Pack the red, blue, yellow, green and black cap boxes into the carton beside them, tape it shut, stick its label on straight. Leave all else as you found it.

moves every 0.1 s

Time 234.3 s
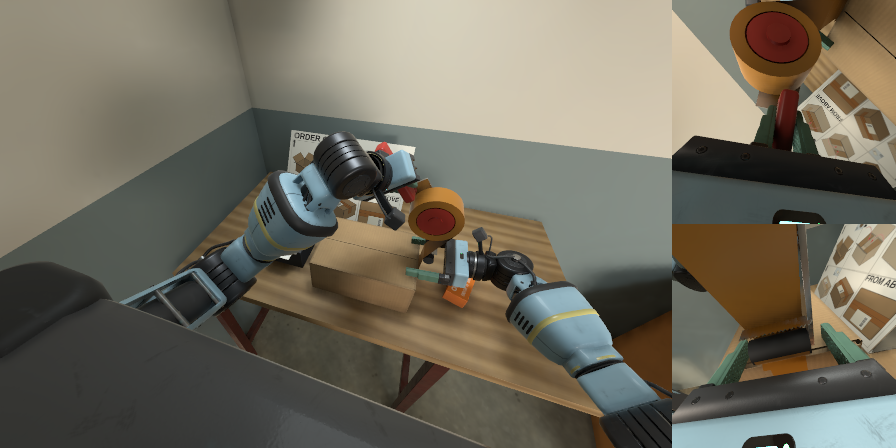C543 R545621350407515534535500594098e599600255 L536574357563554555425561526022e445596314

L493506502500499498500
L486514504499499497500
L486517505499499497500
L489514504499499497500
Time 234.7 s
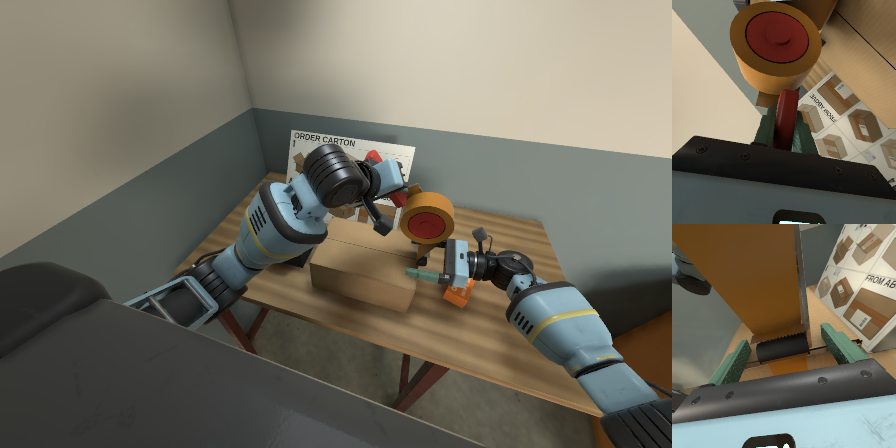C543 R545621350407515534535500594098e599600255 L531579358564553556426563524022e440600312

L487511504
L481509507499500498500
L471508510
L464507513500500502500
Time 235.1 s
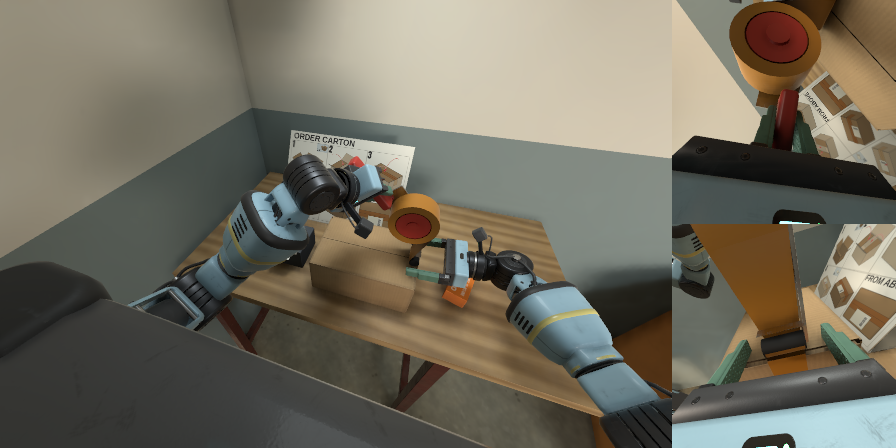C543 R545621350407515534535500594098e599600255 L523582360567550555431568523022e431604308

L463507514500500502500
L463507514e466496496
L462506513501500502500
L462506513
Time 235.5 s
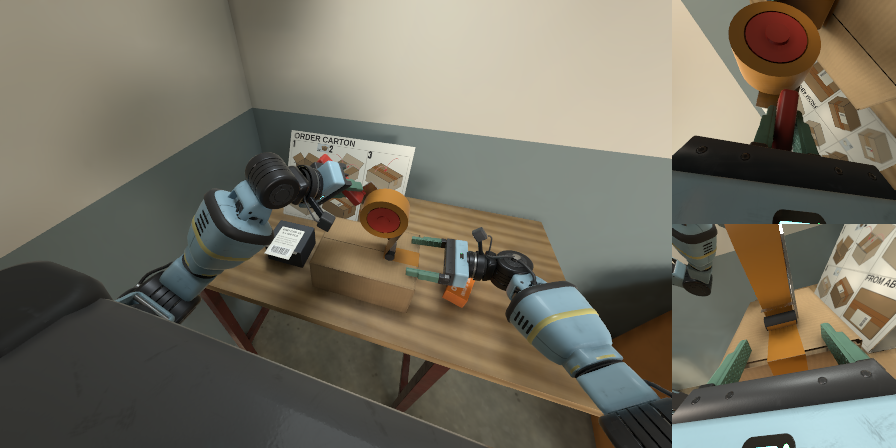C543 R545621350407515534535500594098e599600255 L507583366569548554433570523022e417604306

L462506514500499502500
L463506514
L463506514500500503500
L462506514500500502500
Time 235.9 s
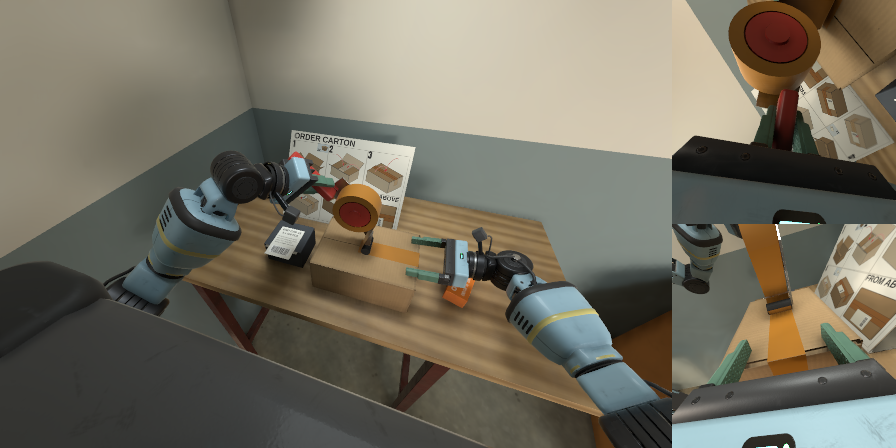C543 R545621350407515534535500594098e599600255 L492583371570547554434572522022e404602302

L461506514
L462506513500500502500
L462506513
L463506514500499502500
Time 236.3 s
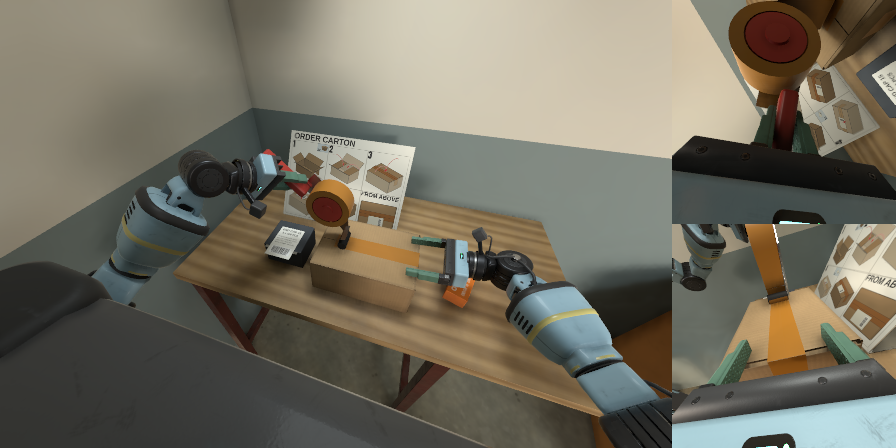C543 R545621350407515534535500594098e599600255 L476584376571546554436574522022e393599297

L464506513500499502500
L465507512500500502500
L467507512500500501500
L470509511500500501500
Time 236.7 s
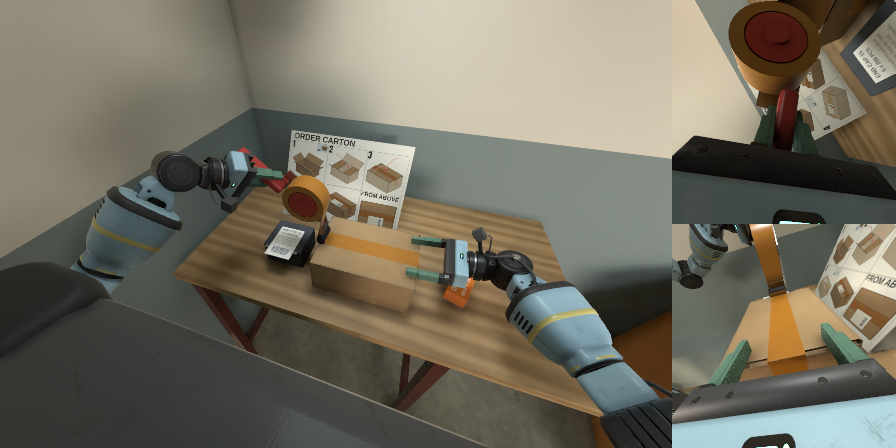C543 R545621350407515534535500594098e599600255 L461585381572544553438576521022e386596293

L477513509499500498500
L485513506497499491500
L490517504496499489500
L491518504497500490500
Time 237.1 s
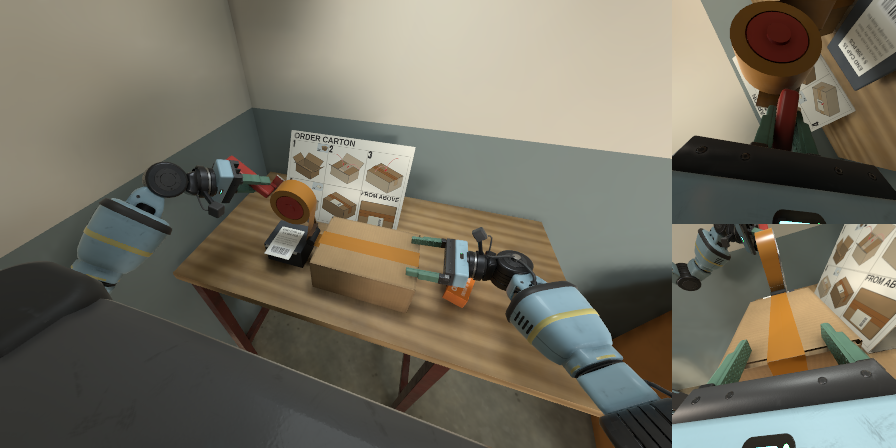C543 R545621350407515534535500594098e599600255 L454591383574541553443580519022e385599288

L490518504497500490500
L491518503496500489500
L492518503496500489500
L495517502497499490500
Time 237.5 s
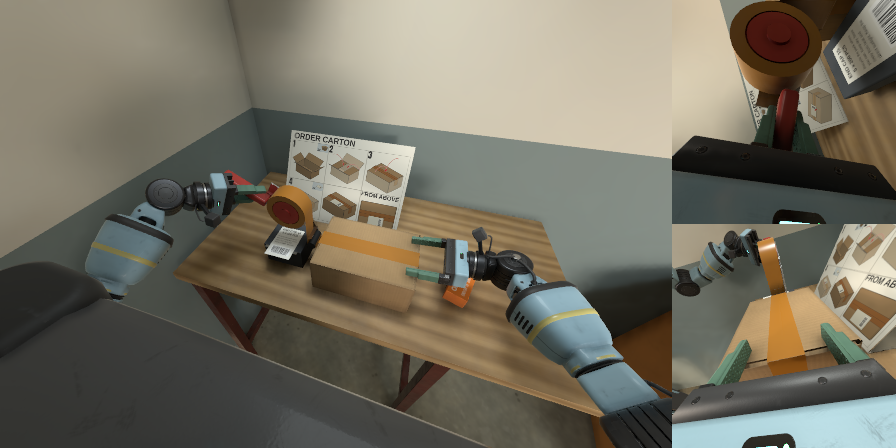C543 R545621350407515534535500594098e599600255 L449599385581531550457589515022e389604285

L502515500497499491500
L509513498497500492500
L508507498498500495500
hold
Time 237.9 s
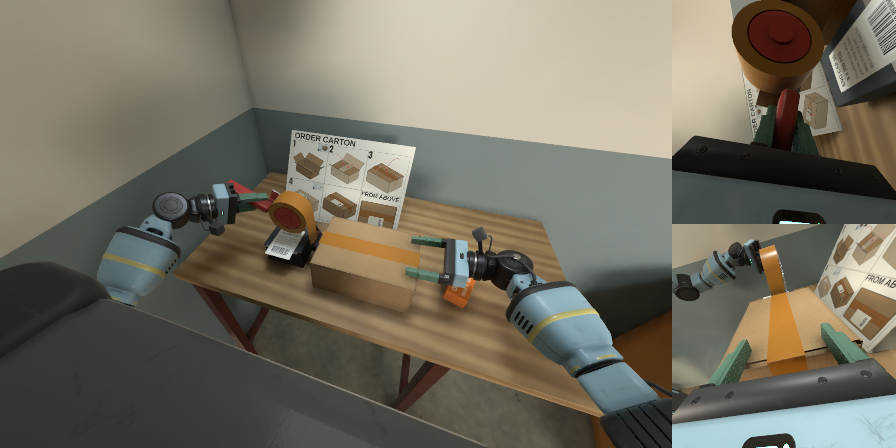C543 R545621350407515534535500594098e599600255 L450605385582526551464592512023e392608283

hold
hold
L505506499
L507510498499501497500
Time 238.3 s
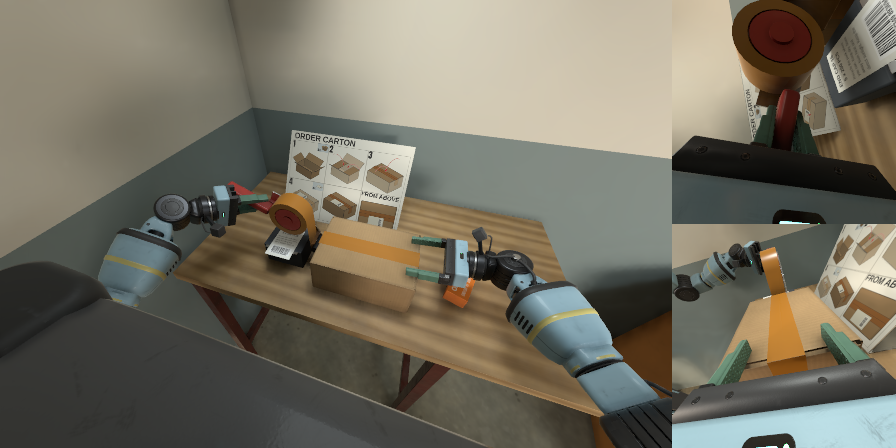C543 R545621350407515534535500594098e599600255 L450606385582526551464592512023e392608283

L515501496501501504500
L523487493503501511500
L526479492504501514500
L526479492504501514500
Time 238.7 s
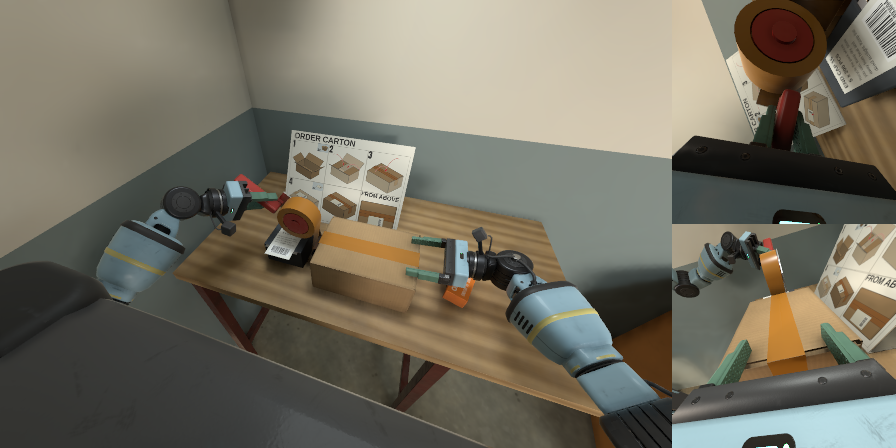C543 R545621350407515534535500594098e599600255 L457602382575539554444581518023e389604284

L526479492503502514500
L526478492503502514500
L525478492504501514500
L521478493505501513500
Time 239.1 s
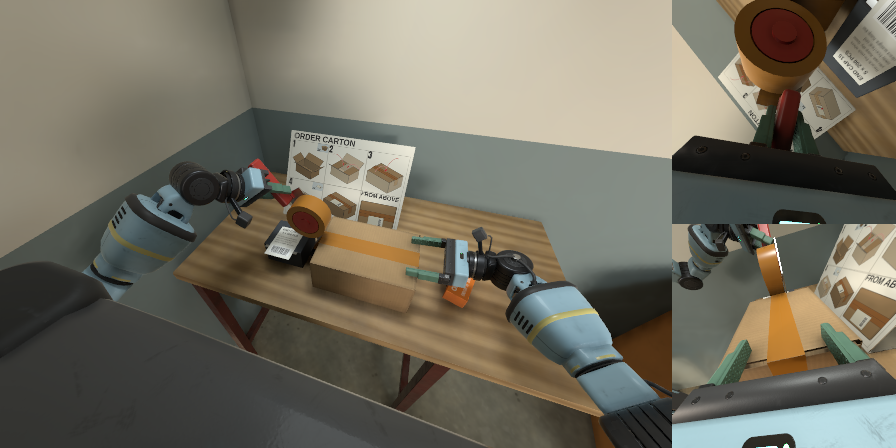C543 R545621350407515534535500594098e599600255 L467594379562554557425562524023e388598293

L508478498503501508500
L493477503501500503500
L481475506
L478468508500500498500
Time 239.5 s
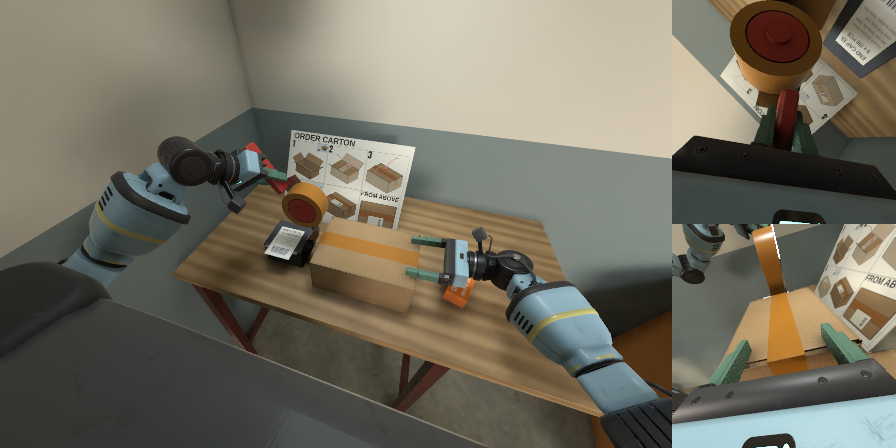C543 R545621350407515534535500594098e599600255 L463583380560556557422557525022e387592298

L481458507499500496500
L488453505499500496500
L494469503
L499489501500500498500
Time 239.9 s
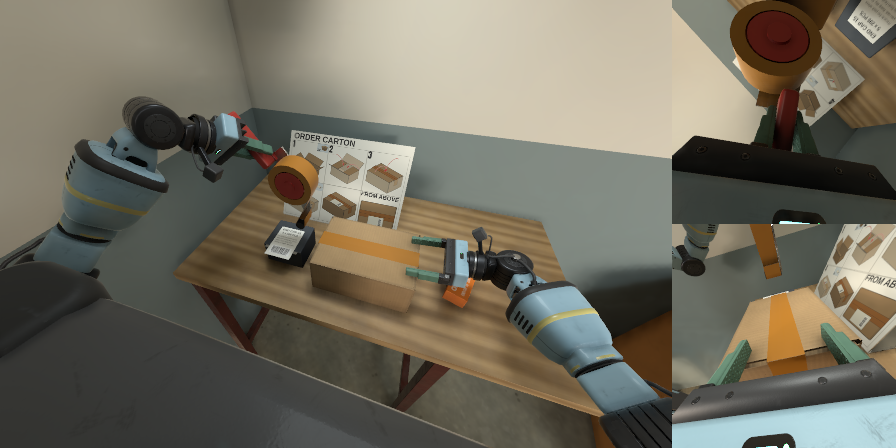C543 R545621350407515534535500594098e599600255 L458568382562555556424560525022e386584302

hold
L500499501
R503507498499500497484
R510497495
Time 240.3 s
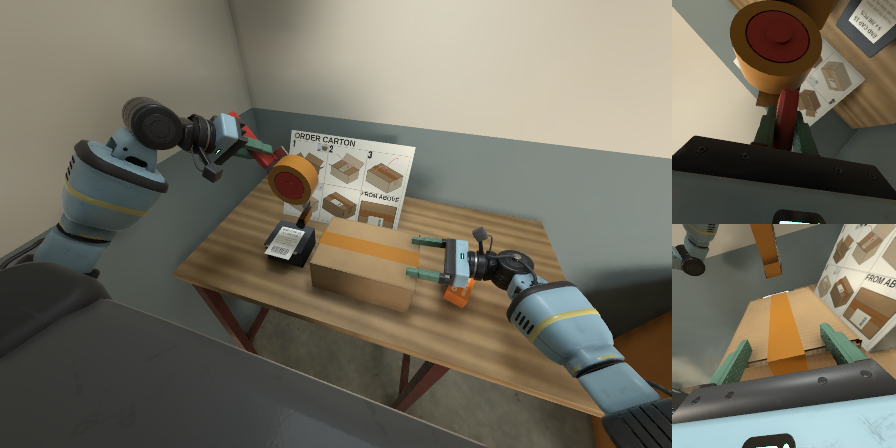C543 R545621349407516534535500594089e599600254 L458568382562554556424560525022e386584302

R518486493499500498470
R522475492
R522472491500500500482
R521474491
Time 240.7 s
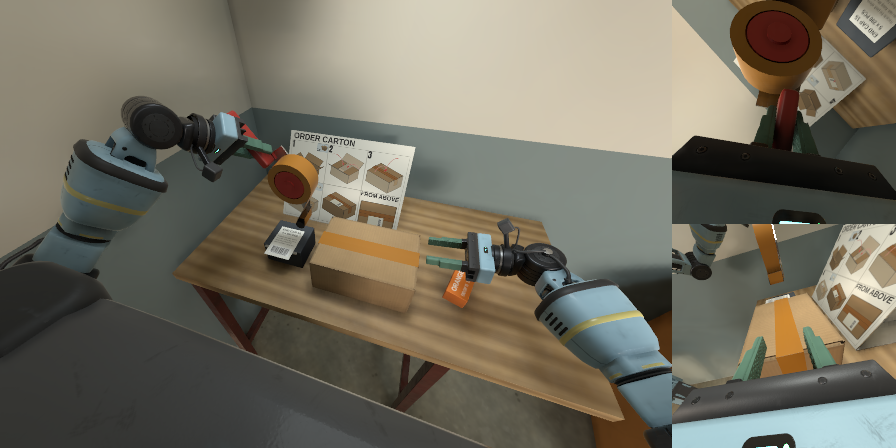C543 R554611345408517534535500594050e607596250 L458568382562554557424560525022e386584302

R520476493
R513485496
hold
hold
hold
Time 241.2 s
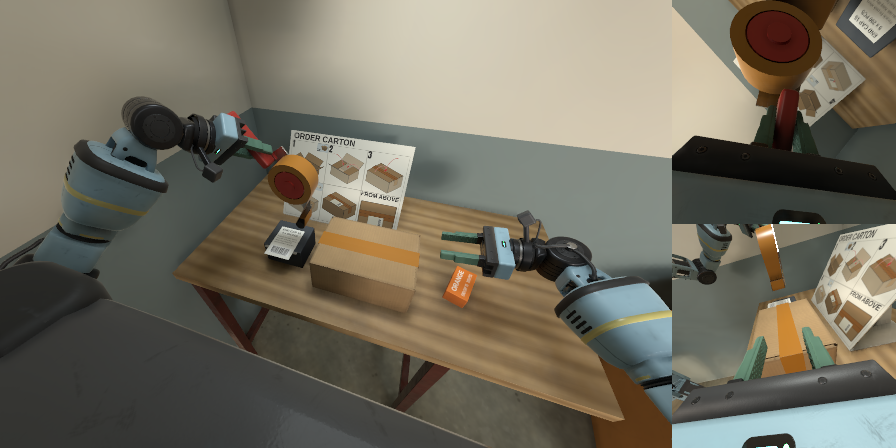C543 R559605344408517534535500594051e611593248 L458568382562554557424560525022e386584302

hold
hold
hold
R500502499
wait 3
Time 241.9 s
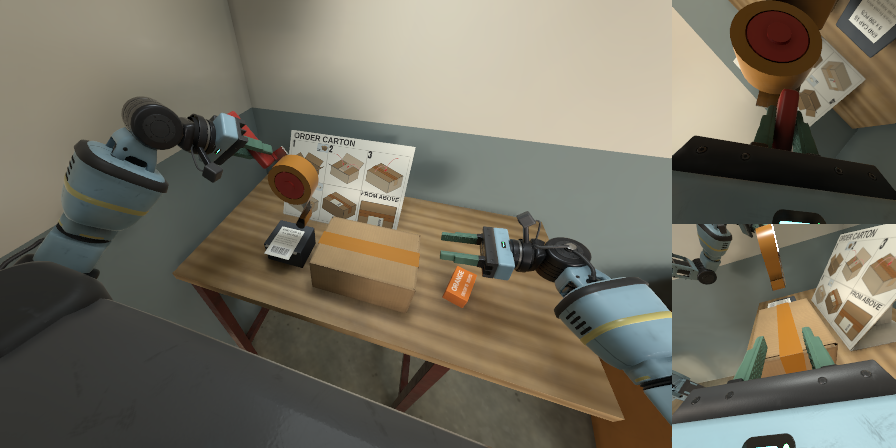C543 R559606344408517534535500594051e611594248 L458568382562554557424560525022e386584302

B500500498
B500499491
B501498481
B501497470
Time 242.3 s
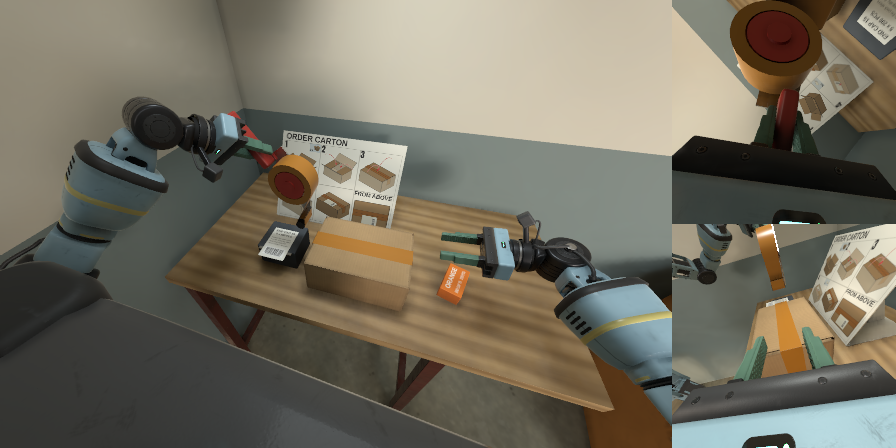C543 R559606344408517534535500594051e611594249 L458568382562554556424560525022e385584301

B501496461
B501494452
B502494444
B502493437
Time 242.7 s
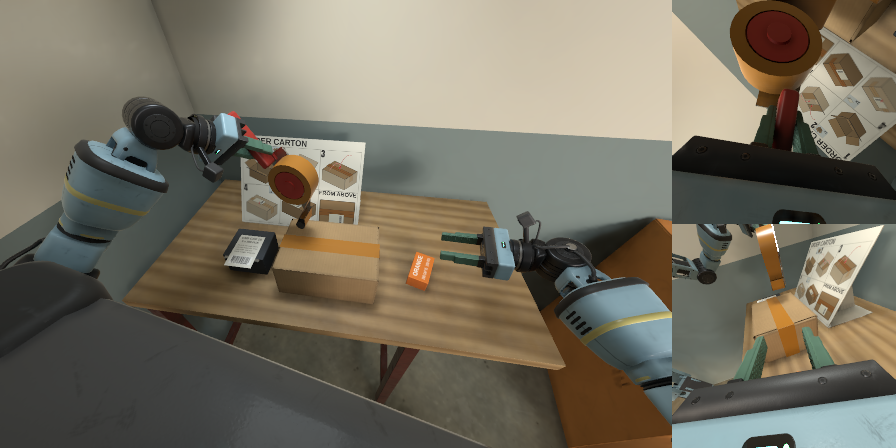C543 R559606344408517534535500594051e610594251 L458568382562554556424560525022e383584299

B502493431
B502492427
B502492424
B501491422
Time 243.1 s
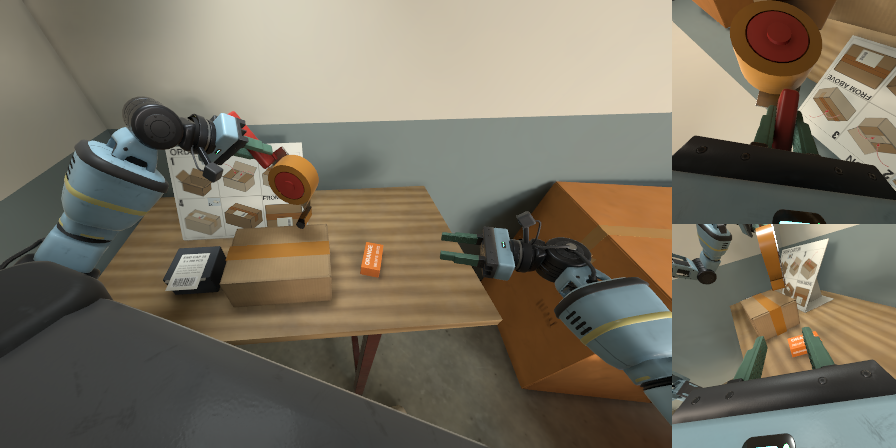C543 R559606344408517534535500594051e611594248 L458568382562554556424560525022e386584302

B501491421
B502491421
L500499499 B502492423
B502492426
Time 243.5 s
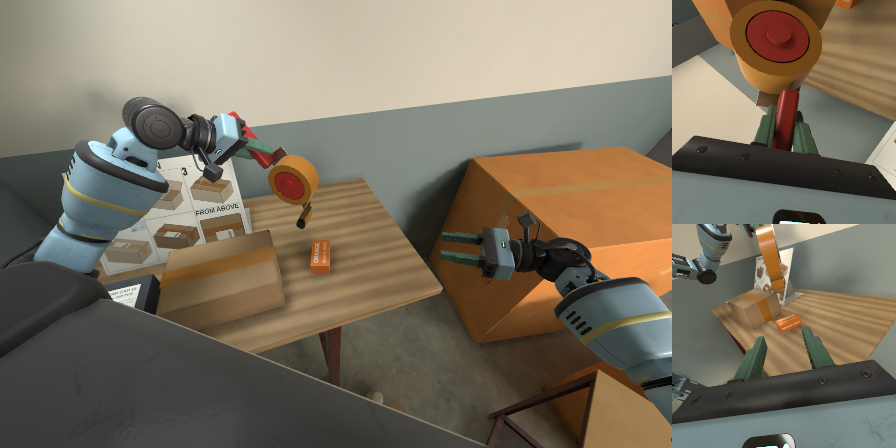C543 R559606344408517534535500594051e610594251 L458569382562555556424560525022e383584299

B502493431
B502493436
B501494443
B501495452
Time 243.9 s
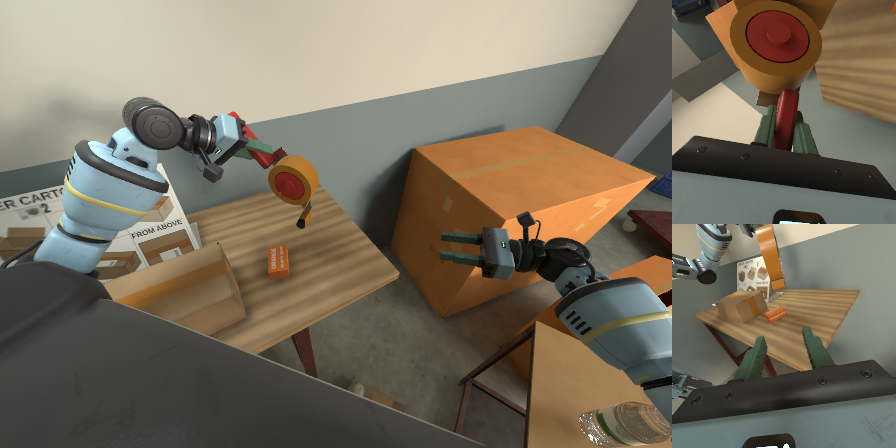C543 R559606344408517534535500594051e610594250 L458569382562555556424560525022e384584300

B501496460
B501497469
B501498478
B501499489
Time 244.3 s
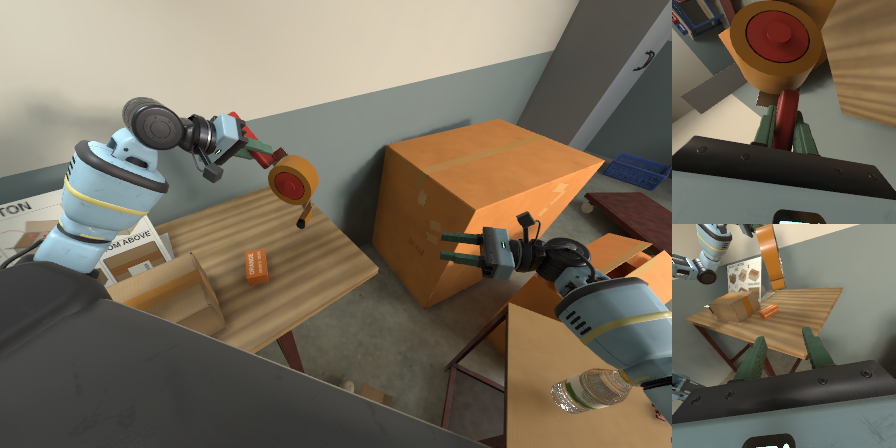C543 R559606344408517534535500594051e611594248 L458568382562554557424560525022e385584301

hold
hold
L500492499501505505500 B500500500
L502486500503511510500
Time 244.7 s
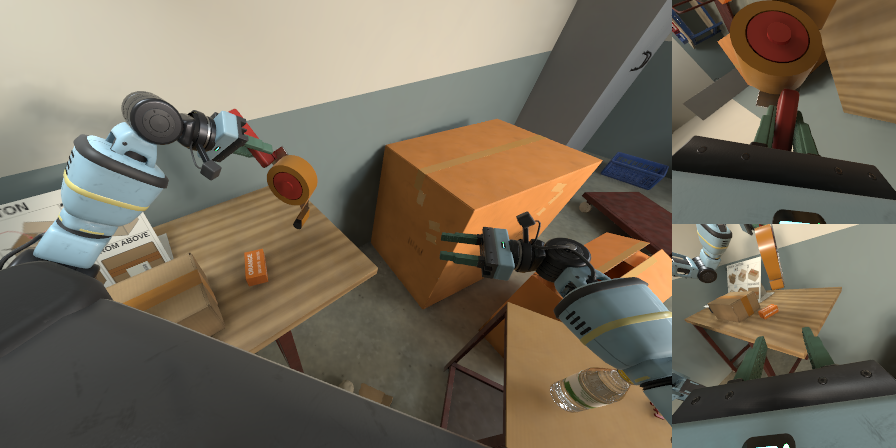C543 R559606344408517534535500594051e611594248 L458567382562557554422555530022e386583303

L503486502503513512500
L503493503503512512500
L502497504503511511500
L502501504503512511500
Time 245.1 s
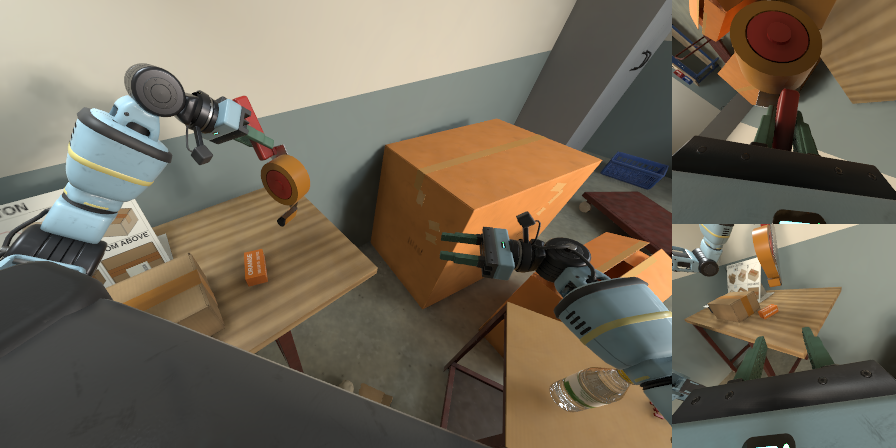C543 R559606344408517534535500594051e611594248 L459564383559567545421538548022e389576310

L502505505502512512500
L502508506502512513500
L501510507502512513500
L500512507502512512500
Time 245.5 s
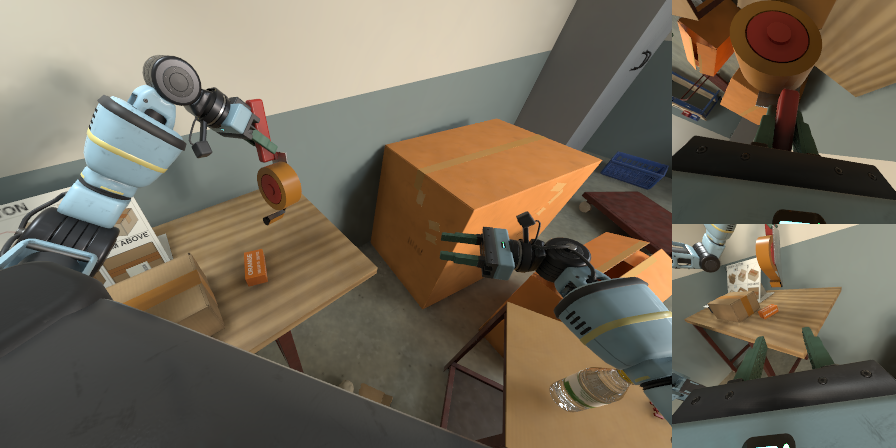C543 R559606344408517534535500594051e611594248 L460569386552577538425520563022e394572314

L500515507502512512500
L500516507502512513500
L500517508502512513500
L499518508502512513500
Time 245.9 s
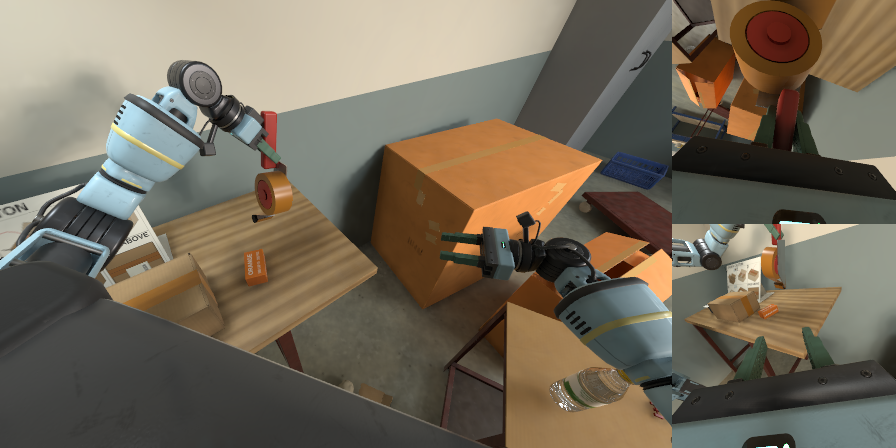C543 R559606344408517534535500594051e611594248 L460577390542585532436503577022e398570318

L498519508502512513500
L498520508502512513500
L498520508502512513500
L498521508502512514500
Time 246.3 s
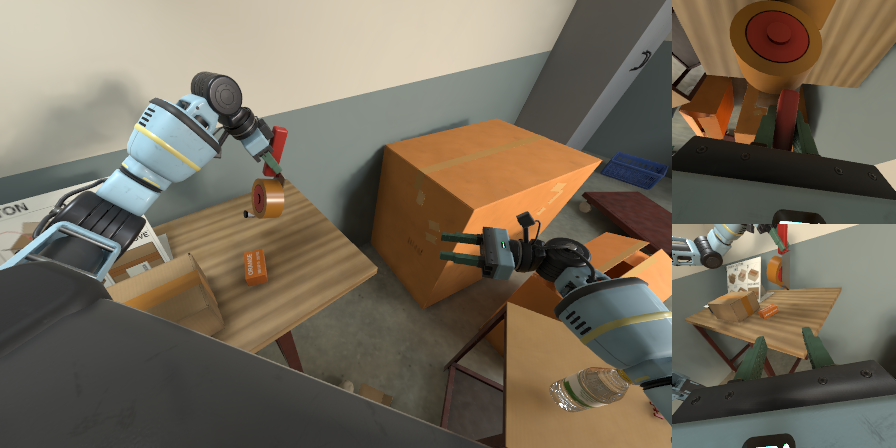C543 R559606344408517534535500594051e611594248 L459586394530591528453488587022e403569320

L498521508502512514500
L497521508501512513500
L496521507501512513500
L496521507502512514500
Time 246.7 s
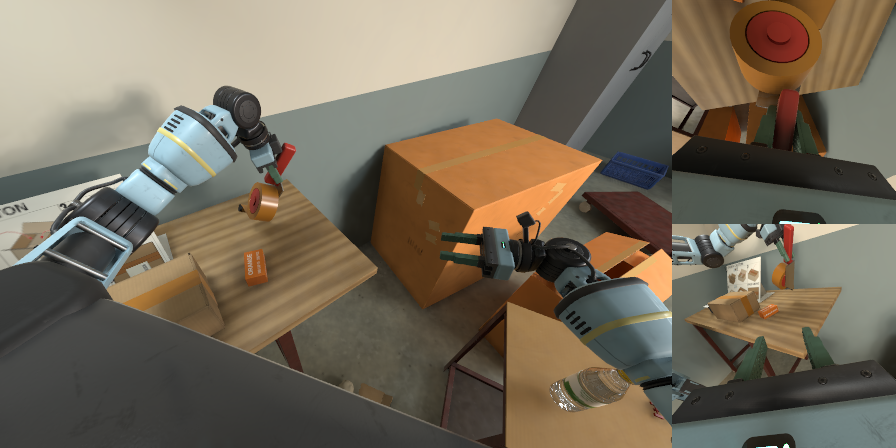C543 R559606344408517534535500594051e611594248 L458596397516595527474478594022e407569322

L496521508502512514500
L497520507502512514500
L496520507502512514500
L496520507502512514500
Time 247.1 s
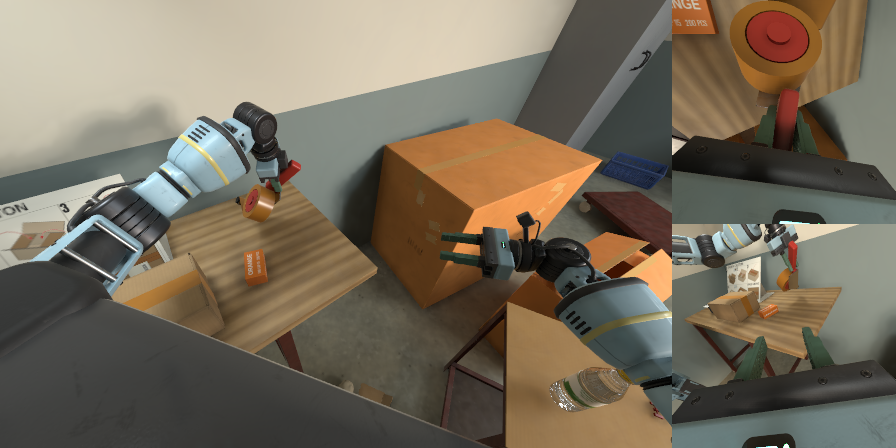C543 R559606344408517534535500594051e611594248 L456605400504596528494472596022e411569323

L496519506501512514500
L496519506501512514500
L496518506502512514500
L496518506502512514500
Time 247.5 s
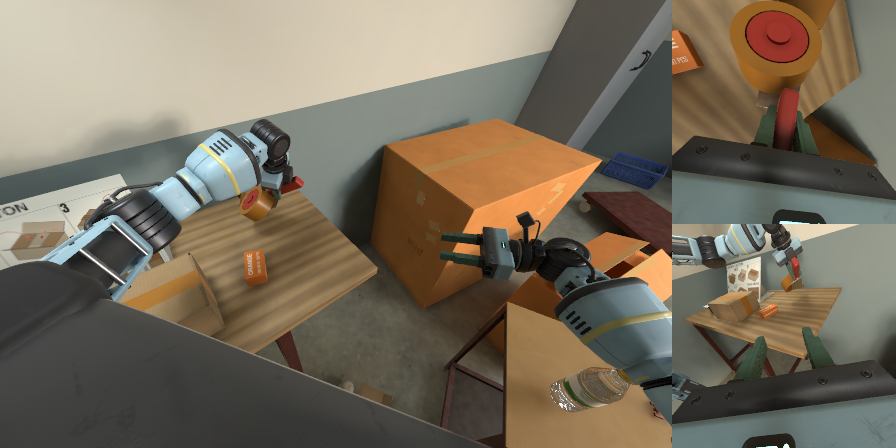C543 R559606344408517534535500594051e611594248 L455614404490594531518471594022e415571324

L496517506502512514500
L496517505502512514500
L496516505502512514500
L496515505502512515500
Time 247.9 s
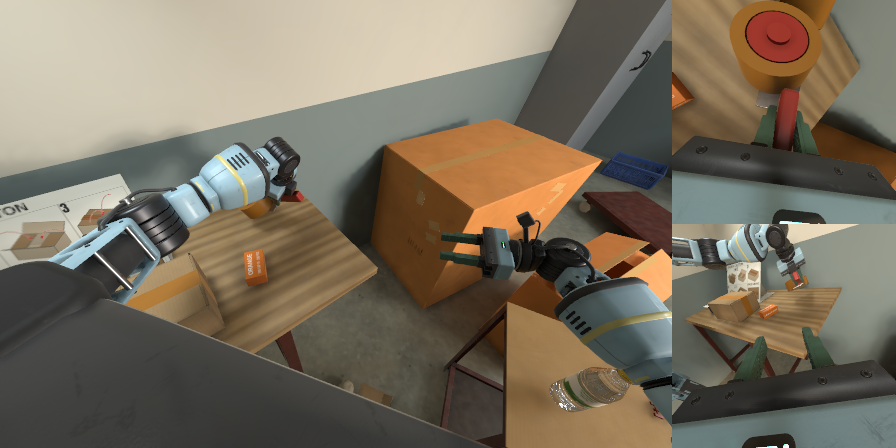C543 R559606344408517534535500594051e611594248 L452623407476589538544475586022e418572324

L496515504502512515500
L497515503502513514500
L497514504502513514500
L497512504502512514500
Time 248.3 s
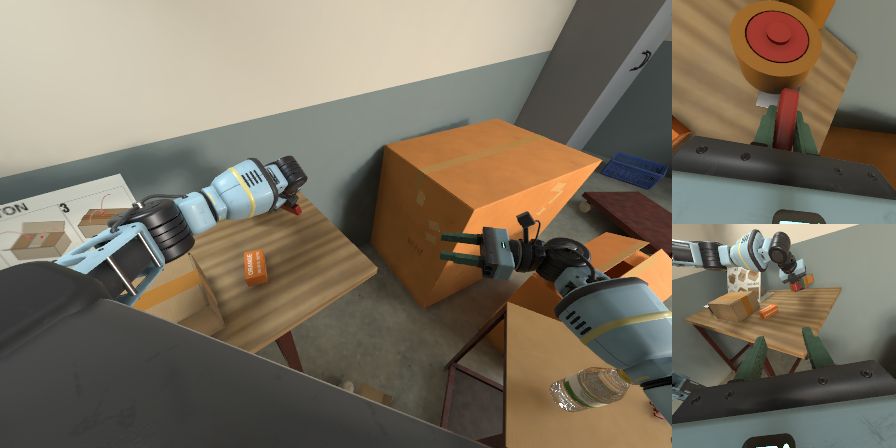C543 R559606344408517534535500594051e611594248 L451629408468583545562482576022e420575324

L498511503502512514500
L498511502502512514500
L498511502502512514500
L499511501502512513500
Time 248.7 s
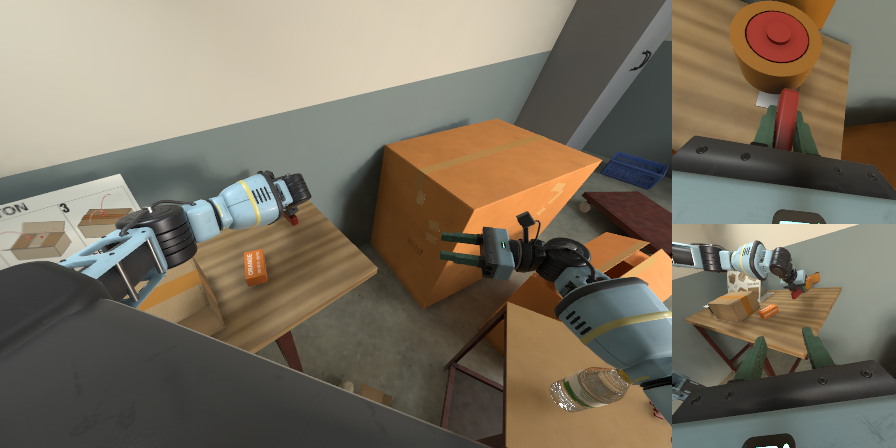C543 R559606344408517534535500594051e611594248 L450635410461575554578495563022e422577324

L500517500502507508500
L500523500501502503500
L500526500
L500524500
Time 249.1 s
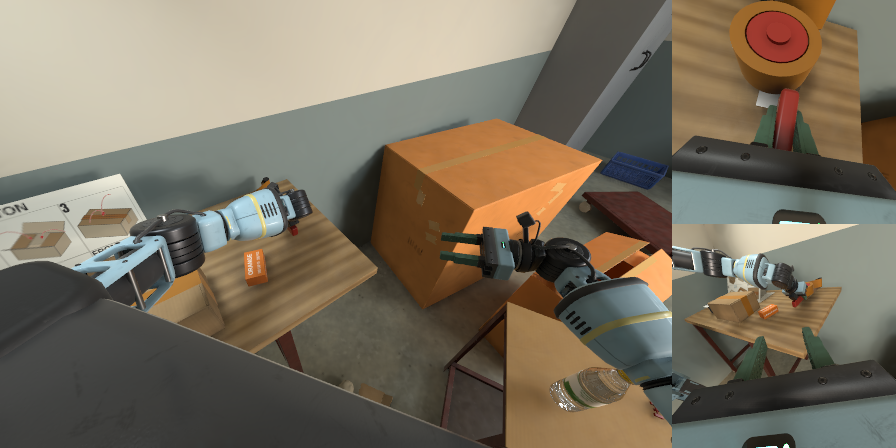C543 R559606344408517534535500594051e611594248 L450644410460572557582500558022e425581322

L500517499
L500508499502500501509
L500503500
L500501500501500502520
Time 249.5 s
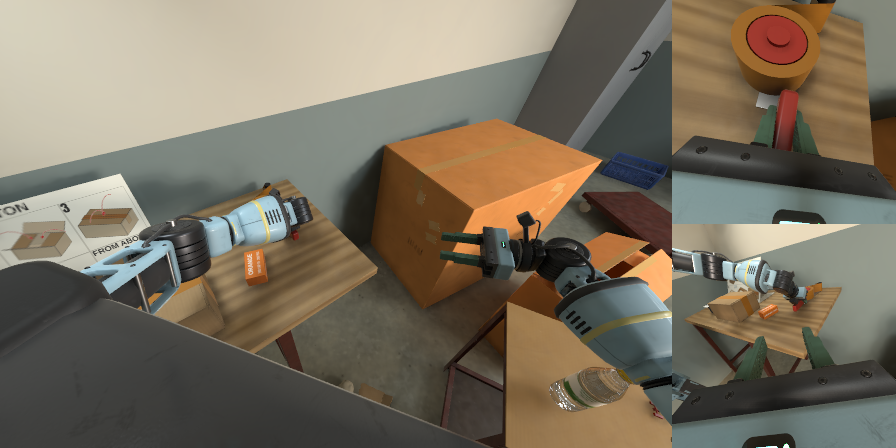C543 R559606344408517534535500594051e611594248 L450649410460571558582499558029e427584322

hold
hold
hold
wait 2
L502486496500500500506e490491503
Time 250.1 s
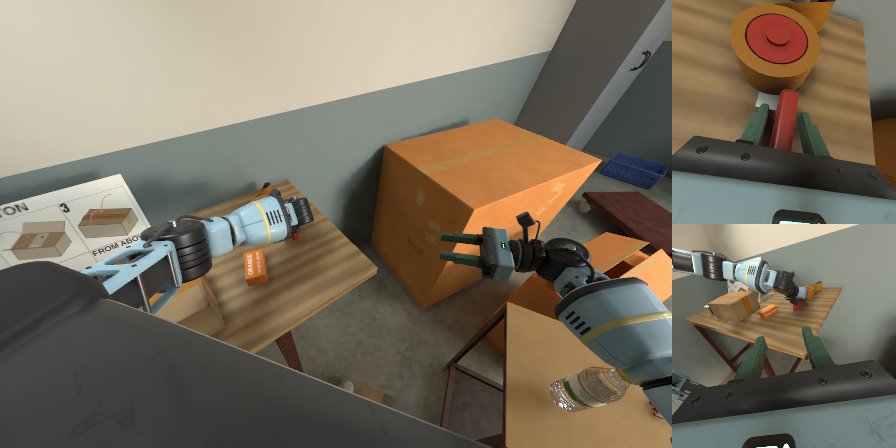C543 R559606344408517534535500594051e611594248 L450650410459571558582500558042e428584322

L505471492500500500513
L507464491
L507467491502500500500
L506474498507503499500
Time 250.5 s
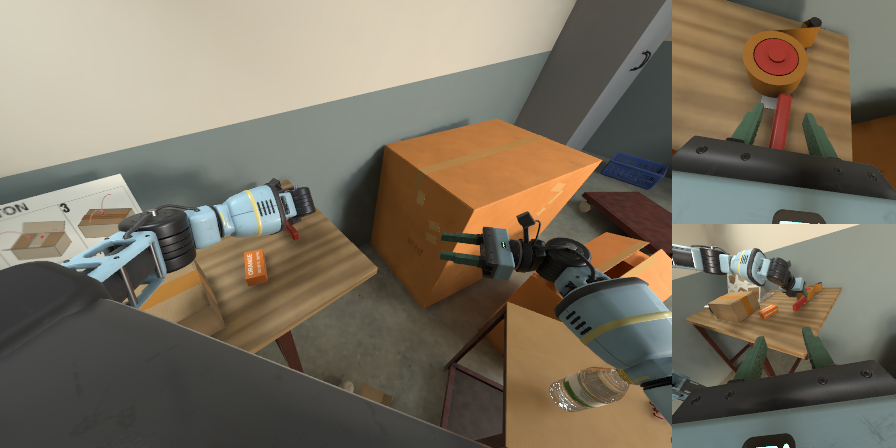C543 R559606344408517534535500594051e611594248 L453637406460570559582499557055e421578323

L505481505513506497500
L506486509516508496500
L508487511516509496500
L512486514515510496500
